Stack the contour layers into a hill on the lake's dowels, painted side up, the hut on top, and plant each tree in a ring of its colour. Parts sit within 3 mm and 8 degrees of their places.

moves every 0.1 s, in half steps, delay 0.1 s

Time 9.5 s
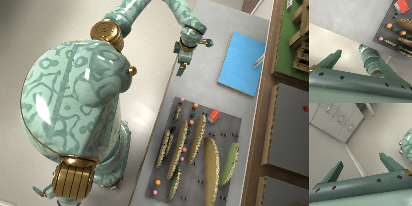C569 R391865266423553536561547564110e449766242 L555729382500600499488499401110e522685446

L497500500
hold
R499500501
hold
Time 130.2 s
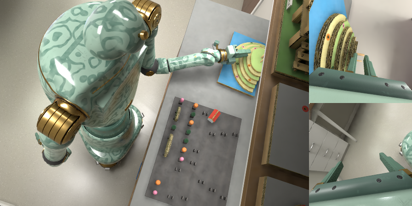C569 R388855332443553563581547535110e431756287 L646752415599504516505400494020e521759396

L476480440526532507500
L474480416531540507500
L473482399534546507500
L474486392536548506500e509480611
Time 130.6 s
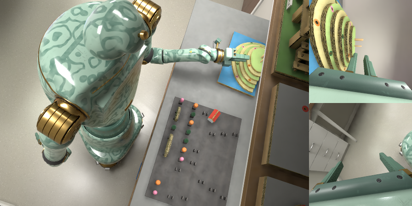C569 R388856333443553563581547535110e431756287 L641748400599508491506404473020e517759415

L471490386537550504500e526472608
L470494385535550503506e541466597
L467498385535550500500e554462586
L463498387535550500505e565456577
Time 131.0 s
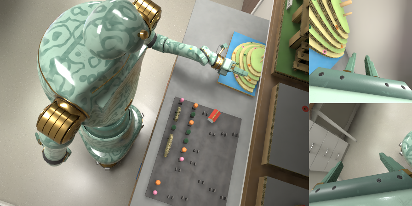C569 R388855333443553563581547535110e431756288 L633747374589517458491416447032e524753433

L457500387535550500500e575452564
L450498389534550499505e581448551
L443500390534550496500e585446538
L439502398535550494500e587444523
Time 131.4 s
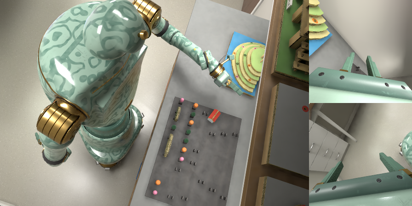C569 R388855333443553563581547535110e431756287 L624747354573528438472429436036e539744443

L434502404535550494500
L430504411537550496500
L426504418537548496500
L423504424537548493500
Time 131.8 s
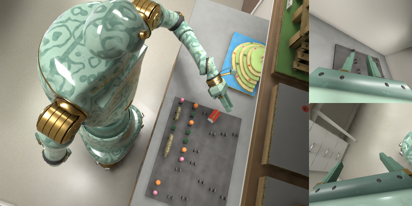C569 R388855332443553563581547535110e431756288 L610748335551543425447447434036e556734442

L422502428535550494500
L422502434535550494500
L423502439534550493500
L424502444534550493500
